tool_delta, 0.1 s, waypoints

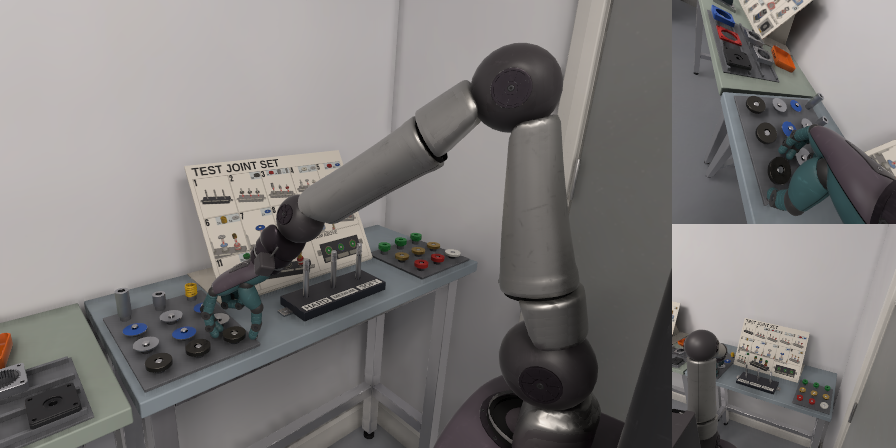R -165 415 644, 0 100 -1, -99 0 16, 50, tips 15 14 124, 24 79 125, 6 79 125, -10 40 67, -21 39 60. Base. Camera 428, 1 32 95, 100 -3 0

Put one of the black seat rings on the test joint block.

R501500499500500500484t500506500i500489500m500490500r500500499l501500500 B500500500
